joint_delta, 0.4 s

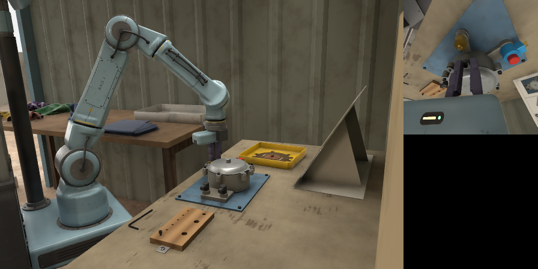R joints 0 21 -27 115 -2 55 41, 455 -159 82, -1 0 -100, 100 1 -1, 14. Torso joints 389. Base. Camera -102 -985 405, 51 83 -24, 85 -53 -4

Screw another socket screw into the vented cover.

R501490499514504489498498 B500500500
